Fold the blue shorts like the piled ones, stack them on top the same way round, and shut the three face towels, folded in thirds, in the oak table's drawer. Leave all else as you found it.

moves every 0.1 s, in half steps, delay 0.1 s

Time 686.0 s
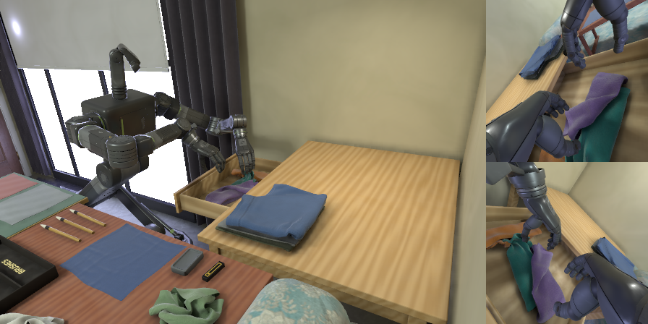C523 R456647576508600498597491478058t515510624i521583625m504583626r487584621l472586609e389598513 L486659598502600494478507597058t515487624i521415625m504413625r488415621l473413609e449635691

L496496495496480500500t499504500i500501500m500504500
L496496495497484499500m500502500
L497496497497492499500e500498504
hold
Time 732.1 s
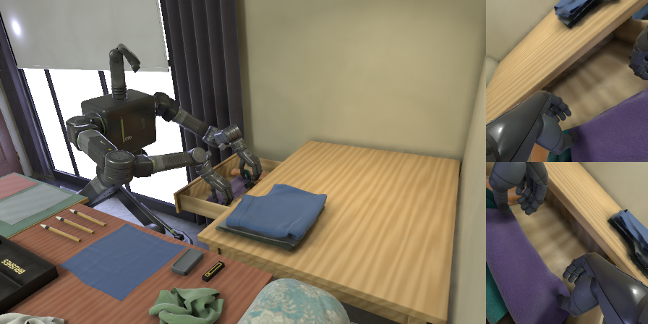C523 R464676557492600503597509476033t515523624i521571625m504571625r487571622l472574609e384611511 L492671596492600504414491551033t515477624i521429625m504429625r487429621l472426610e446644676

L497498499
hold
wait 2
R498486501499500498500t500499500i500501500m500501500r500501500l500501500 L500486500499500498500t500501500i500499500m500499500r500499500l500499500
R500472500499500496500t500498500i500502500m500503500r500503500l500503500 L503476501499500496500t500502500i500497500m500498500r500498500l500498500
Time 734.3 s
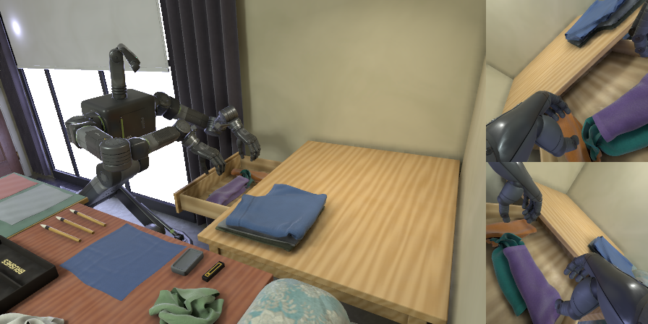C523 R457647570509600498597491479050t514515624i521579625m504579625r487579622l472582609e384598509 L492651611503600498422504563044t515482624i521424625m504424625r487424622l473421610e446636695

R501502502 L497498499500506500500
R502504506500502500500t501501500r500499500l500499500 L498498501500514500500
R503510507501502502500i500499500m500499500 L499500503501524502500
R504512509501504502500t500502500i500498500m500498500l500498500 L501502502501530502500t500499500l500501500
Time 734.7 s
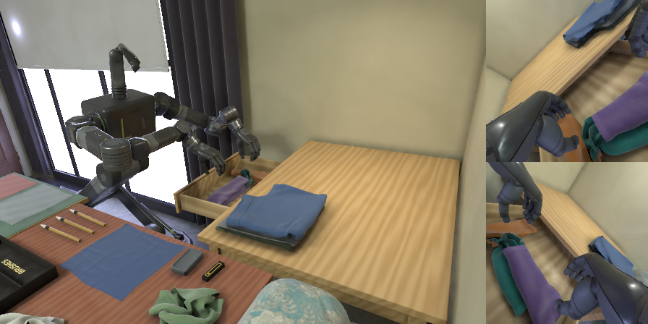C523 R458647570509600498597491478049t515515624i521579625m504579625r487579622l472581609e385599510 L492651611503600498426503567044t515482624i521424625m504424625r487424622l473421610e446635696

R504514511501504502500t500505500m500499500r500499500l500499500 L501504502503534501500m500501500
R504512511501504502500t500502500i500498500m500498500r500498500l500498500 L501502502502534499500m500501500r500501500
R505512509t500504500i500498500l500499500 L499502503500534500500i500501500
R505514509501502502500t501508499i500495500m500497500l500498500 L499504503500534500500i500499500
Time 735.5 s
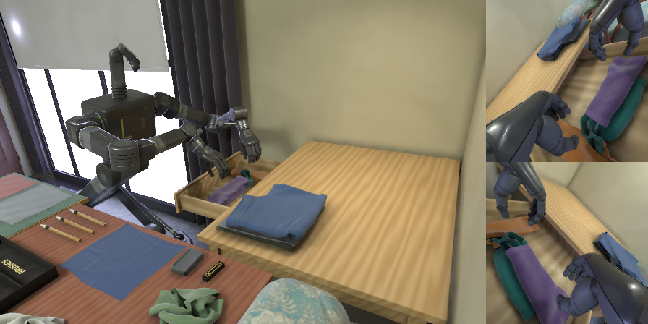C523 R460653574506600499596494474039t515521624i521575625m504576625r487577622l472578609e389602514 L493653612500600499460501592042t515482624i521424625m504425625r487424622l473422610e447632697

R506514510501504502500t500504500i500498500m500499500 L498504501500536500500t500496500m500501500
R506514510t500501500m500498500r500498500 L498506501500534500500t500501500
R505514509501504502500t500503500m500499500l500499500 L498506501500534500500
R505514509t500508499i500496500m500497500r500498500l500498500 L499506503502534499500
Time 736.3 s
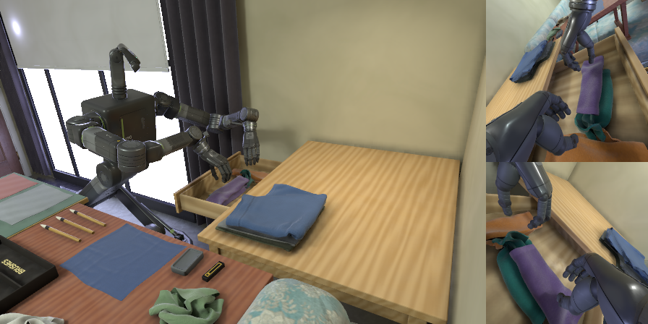C523 R463659578502600500595498470031t515526624i521571625m504572625r487572622l472575609e393605520 L493656613500600500505500600039t515480624i521426625m504426625r487425622l473423610e450631693

R506514510501504502500t500497501l500499500 L497506503500534500500i500501500
R506514510501504502500t500500501i500499500r500498500l500499500 L499506503500534500500
R506516510t500503500i500497500l500499500 L499508503500534500500i500501500
R506516510500502500500t500501500i500499500m500499500 L498506501500534500500i500499500r500501500
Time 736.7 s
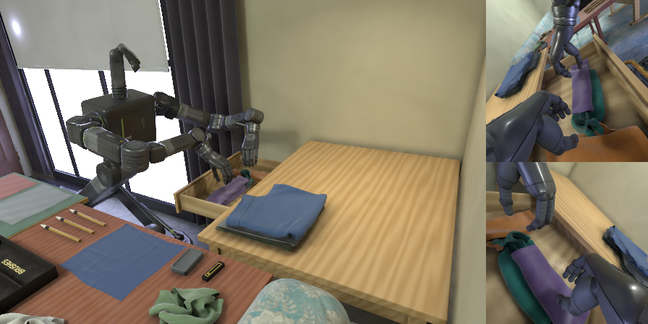C523 R465663580501600500594499467033t515523624i521570625m504571625r487571622l472573609e395607523 L493658614500600500528500596039t515480624i521427625m504426625r487425622l473424610e452631689

R505512509501502502500l500499500 L496506501502528499500i500500501m500501500
R505508507501502502500 L498504501500522500500
R501502504500502500500 L497502499500512500500i500501500
R498500501
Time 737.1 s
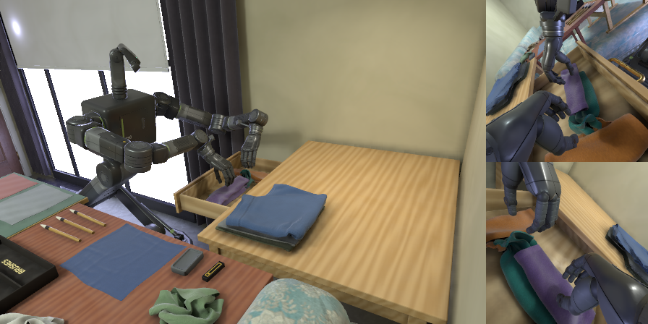C523 R467666582500600500594500466030t515524624i521569625m504570625r487570622l472572609e396608526 L493660614500600500546500589039t515480624i521426626m504427625r487426622l473424610e454630685

L497496499
R497498499
hold
R498500501 L498500501t500499500
R498506501 L496506501
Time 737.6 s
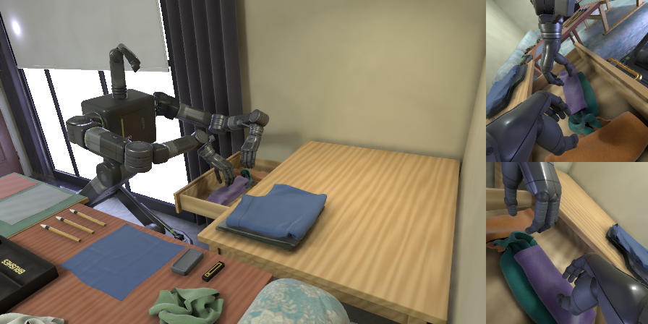C523 R467666582501600500594499465030t515524624i521569625m504570625r487570622l472572609e396608526 L493660614500600500548500588038t515480624i521427625m504427625r487426622l473424610e454630684

R497512499 L494512500t500498500i500501500r500501500l500501500
R497518499e497520503 L494518500t500499500
R497522499 L492522501498500501500t500498500m500501500l500501500
R497524499 L492524501t500499500
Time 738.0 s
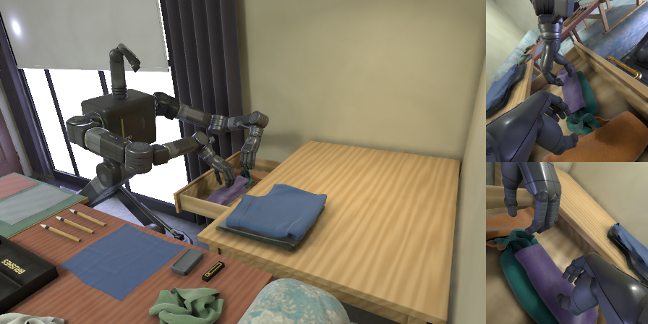C523 R467669582501600500594499466030t515524624i521569625m504570625r487570622l472572609e396611527 L493663614500600500548500588036t515479624i521428625m504427625r487427622l473425610e453632685

R499524498 L492522501t500498500i500501500r500501500l500501500
R498524501 L494522500498500501500t499500500m500501500
R498522501 L494522500t499500500l500501500
R498516501 L494516500498500501500t500501500
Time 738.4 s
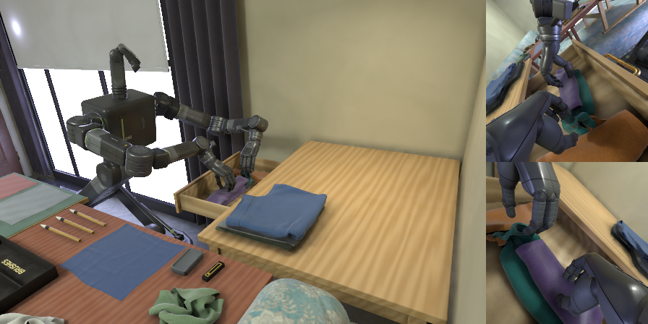C523 R467674582501600500594499465030t515524624i521569625m504570625r487570622l472572609e396614527 L492668615499600498548502588034t515477624i521429625m504428625r487428622l473425610e451634686

R497510499 L496510500
hold
R497502499
hold
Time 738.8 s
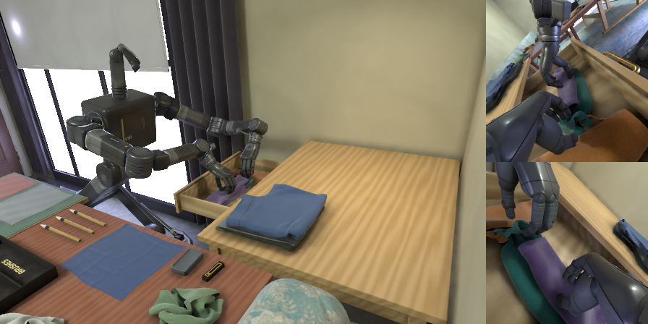C523 R467676582501600500594499465030t515525624i521569625m504569625r487570622l472572609e396615527 L491670615499600498548503588035t515478624i521429625m504429625r487428622l473426610e451634686

hold
Lt500497500i500502500m500502500r500503500l500502500
Lt500494499m500501500r500506500l500506500
L497496499498500501500t502481495i500509498m500505499
Lt500497500i500504500m500504500l500502500
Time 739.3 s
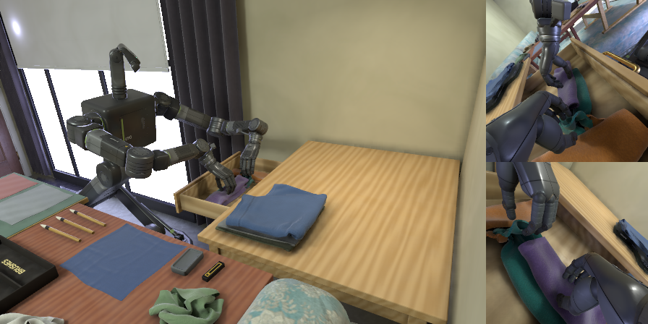C523 R467676582501600500594499465030t515525624i521569625m504569625r487570622l472572609e396615528 L491670615499600498548503588029t515474624i521431625m504430625r487432622l473430610e451634686

Lt500500501i500503500m500504500r500502500l500503500
L497498497t499504502i500501501m500504500r500504500l500505500
Lt500499501i500503500m500504500
Rm500500501 L497498497498500501500t500497500i500501500m500501500r500504500l500504500
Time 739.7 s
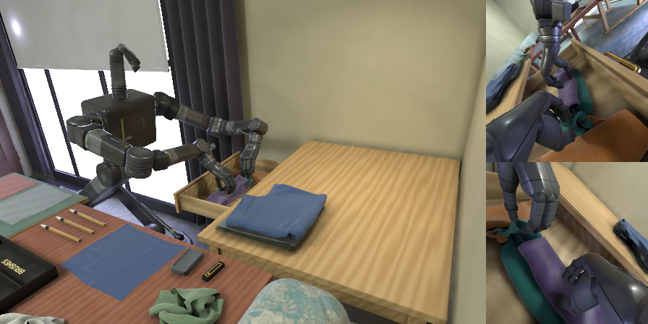C523 R467676582501600500594499465030t515525624i521569625m504569625r487570622l472572609e396615528 L491670614498600497548504588019t515470624i521436625m504436625r487437622l473435610e451635686

Rt499499500 Lt502480493i499510497m500505498r500504500l500504500
L497496499498500501500t504466484i499518493m500509496r500504500
L497496499498500501500t505464480i499520492m500511496
Ri501501500 Lt504472484i499518492r500502500l500502500
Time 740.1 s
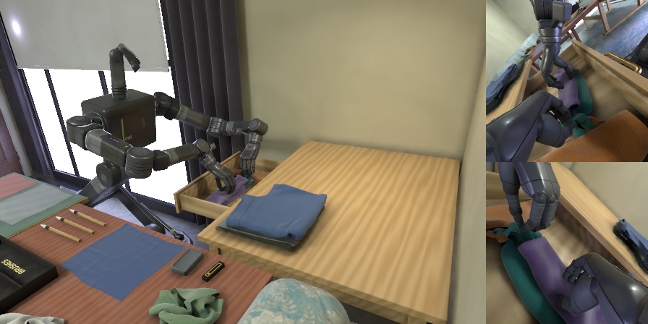C523 R467676582501600500594499465030t515524624i521569625m504569626r487570622l472572609e396615528 L491670614498600496548505588000t516455620i520441624m504443622r487441622l473439610e450635686

Li500519492m501506498r500502500l500502500
Lt505473484i501521492m501507498r500503500l500503500
Rm500501499 Lt505472483i500522491m501508497r500503500l500503500
Lm500508497r500503500l500503500
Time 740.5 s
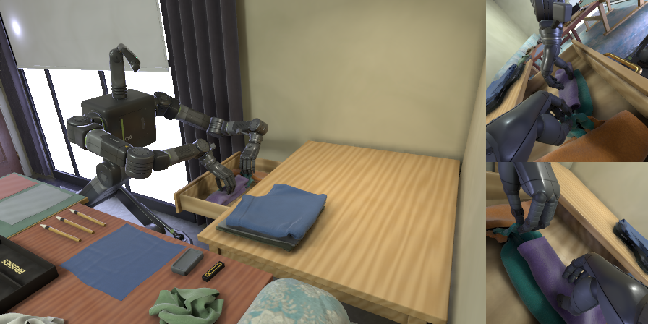C523 R467676582501600500594499465030t515524624i522569625m504569626r487570622l472572609e396615528 L491670614497600495547506588000t518450618i527443624m505444623r487444622l473442610e450635686

Ri499501501 Lm500509496l500503500
Lt502476485i491519492r500502500
Lm501509496
Lt503476485m501509496r500502500l500501500
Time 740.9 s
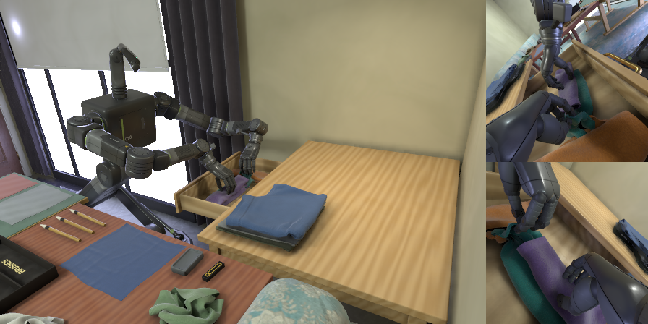C523 R467676582501600500594499465030t515524624i521570626m504570625r487570622l472572609e396615528 L491670614497600495548506588000t518449618i530445624m504445623r487447622l473445610e450635686

Rm501500501 Li489519491m501510496l500501500
L499498503498500501500t503475484m500510496
Ri500500499 L503498507496500501500i490520491l500501500
L505498513493500503500i492522490r500501500
L508498516490500506500m501511495l500501500
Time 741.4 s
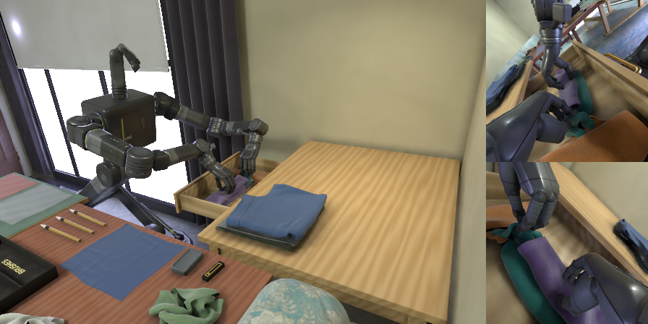C523 R467676582501600500594499465030t515524624i521569625m505569626r487570622l472572609e396615528 L491670615497600494547507588000t516448618i527443625m504445624r487448622l473446610e450635687

Rt500499501m499500500 L509500518488500507500t505475484i493523489
L510500515488500507500r500501500
L508502514485500506500l500501500
Rt500499500 L510500513485500506500i496525489
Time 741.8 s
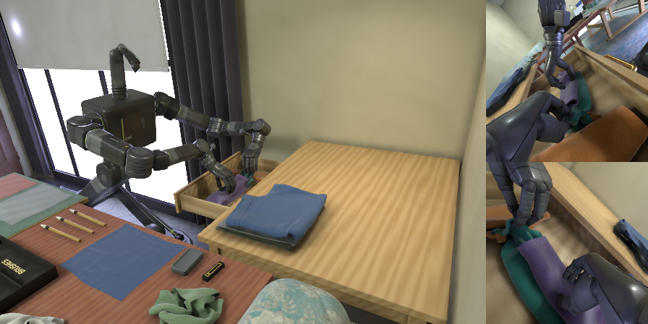C523 R467676582501600500594499465030t515524625i521569625m504569625r487570622l472572609e396615528 L493671617492599487547515587000t514447618i523442626m504445624r487449622l473447610e450635687

Ri501500500m500501500 L508502514486500508500m501512495
L507502512486500508500i496525488
L506504510484500508500t506474483i496526488r500501500l500501500
Ri500500501 L506506510484500508500
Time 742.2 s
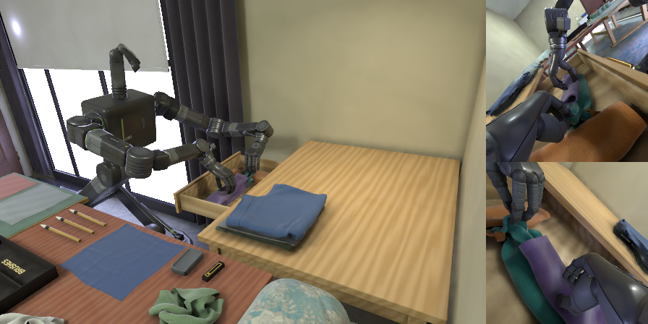C523 R467676582501600500594499465030t515524625i521569625m504569625r487570622l472572609e396615528 L495671620488596477546526585000t514448619i523443626m503445625r487449622l473448610e449636687

L506506510484500508500m502512494
L504508511484500508500r500501500
L504506509486500508500
L503504507490500506500t506473482
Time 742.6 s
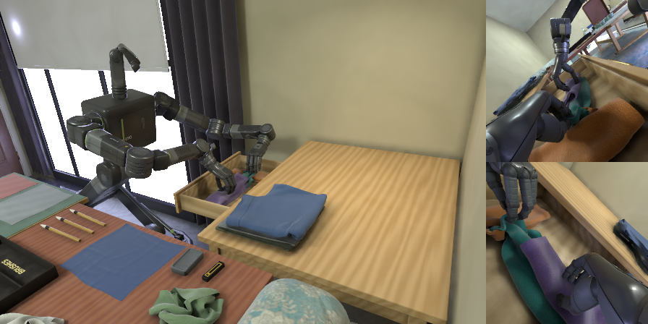C523 R467676582501600500594499465030t515524625i521569626m504570625r487570622l472572609e396615528 L496673621482592466544538581000t514448619i523443626m504445625r487450622l473449610e449637686

Ri499500500
L500498500498500501500
Rt500498499i499500499
Ri500500499 L498498501
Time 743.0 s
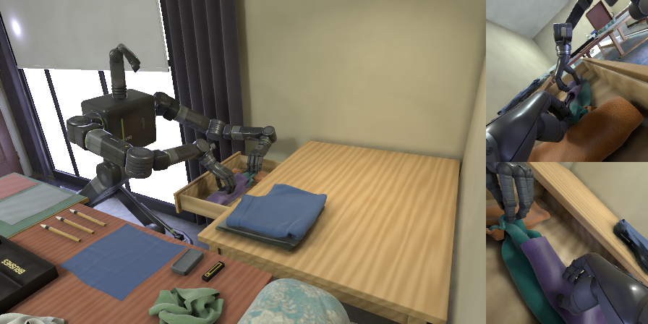C523 R467676582501600500594499466030t515525625i521569626m504570625r487570622l472572609e396615528 L497674622479590462543544579000t514448619i523443626m504445625r487450622l473449610e449638684

Rm500499500
Rt500497500i500501500r500499500l500499500 L498498501500500500500
Rt500505500i500497500m500498500r500495500l500494500
Rt501513498i500493499m500497499 L498496501502500499500t506476485i496524488m501511494
Rt501519495i500490497m500495498 L498496501503500497500t503490495i497516494m501507497r500498500l499497500
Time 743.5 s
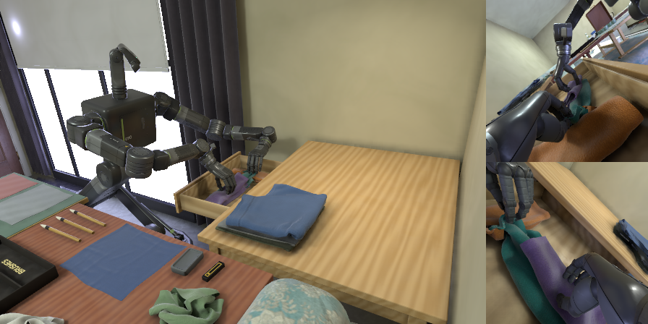C523 R467676582501600500594499466027t516526623i521568625m504568625r487567622l472569609e396615528 L497674622479590462543544579000t514448619i523443626m504445625r487450622l473449610e449638684

Rt501513497i500493498r500497500l500497500 L498494501507500495500t501509503i497504498m500500499r500493500l500495500
Rt500503500i500498500m500497500r500497500 L498496501510500494500t501516505i498500499m500498500r500492500l500494500
Rt499496502i500501501m500499501r500497500l500498500 L501494502512500493500t501520506i497499499m500495500r500492500l499492500
Rt499495502i500501501r500497500l500498500 L501494502512500493500t501522506m500496500l500494500
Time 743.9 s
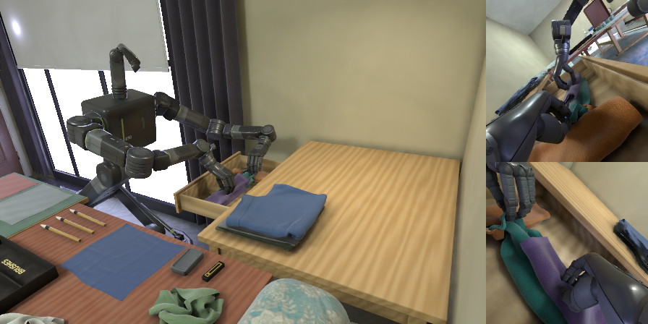C523 R467676582501600500594499465011t516537622i521562624m504565624r487564622l472565609e396615527 L497674622482592466544538581000t515456622i522441626m504443626r487443622l473443610e449637685

Rm500498500r500497500l500497500 L499494503514500492500t500512502i499497500m500496500r500496500l500494500
Rt499496501r500497500 L499494503514500492500t500502500i500498500
L499496503514500492500t499500499i501496500m500497500r500496500l500496500
Rt499497501r500498500l500499500 L501496502512500493500t500499499
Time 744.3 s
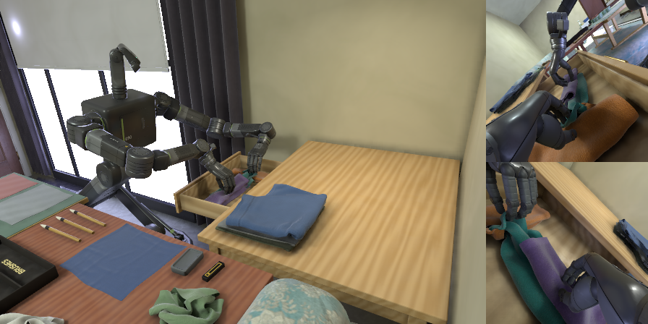C523 R467676582501600500594499465015t516533623i521563624m504564625r487560622l472562609e396615527 L497673623486596475546529584017t515471625i520439626m504438625r487438622l473436610e449636687

Rt500497501i500501501 L501496504512500493500t500501499i500497500m500497500r500496500l500497500
L501494504512500493500i500498500
L500496504512500493500t500503500i500498500m500497500r500498500l500497500
Rl500499500 L500498504512500493500t500502500
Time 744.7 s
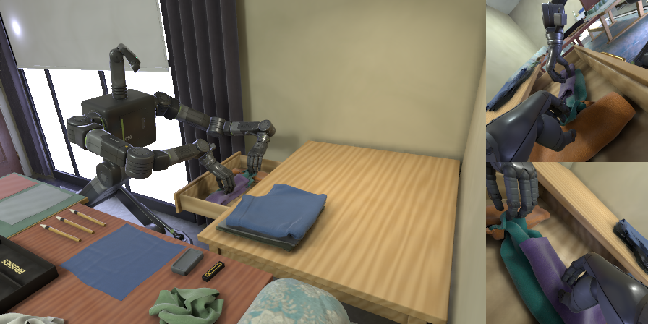C523 R467676582501600500594499465016t516532624i521563625m504564625r487559622l472561609e396615527 L498673624491598484547518586022t515471624i521435626m504435625r487434622l473432610e450634687

L500498506512500493500t500503500i500498500m500498500r500498500l500498500
L500496504510500494500
L500496504510500494500t500503501i500498500m500498500r500497500l500498500e506488504
L502496506510500494500t500502501i500498500
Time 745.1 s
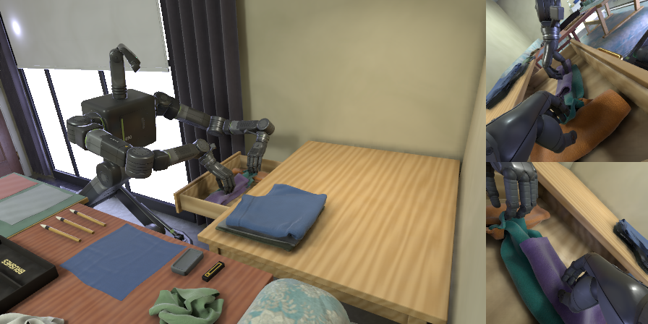C523 R467676582501600500594499465016t516532624i521563625m504564625r487559622l472560609e395615527 L499673626495600491548510587028t515474624i521432626m504432626r487432622l473430610e451633688

L503496507510500494500t500501500i500498499m500498500l500498500
L502498506509500496500
L502498506506500498500
L502498506504500499500
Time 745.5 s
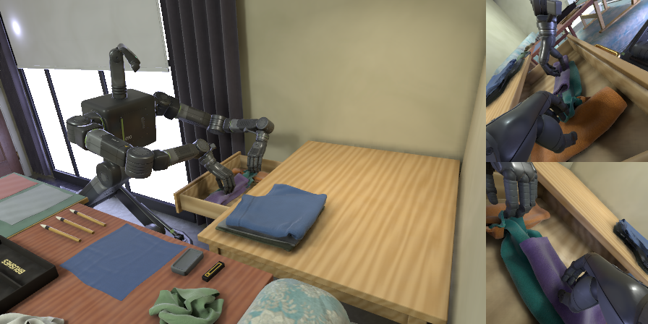C523 R467676582501600500594499465016t516532624i521563625m504564625r487559622l472560609e395615528 L500673627498600497548503588031t515475624i521429625m504430626r487430622l473428610e451632689

L501496508t500501500r500499500l500499500
L501496508504500499500
L503496507
L502498506i500502500
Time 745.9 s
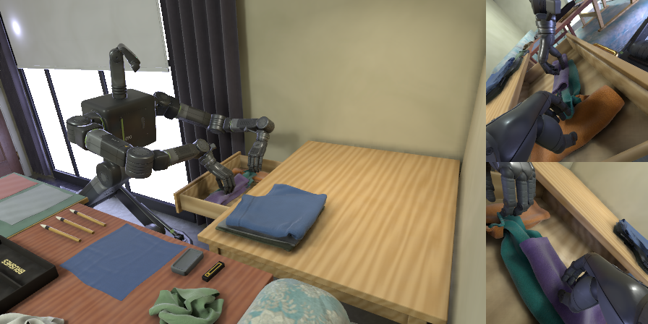C523 R467676582501600500594499465016t516532624i521563625m504564625r487559622l472560609e395615528 L500673629499600499548502588032t515476624i521429625m504430626r487430622l473428610e451631689

L501498504501500497500
L500498504i500501501m500499500
hold
hold
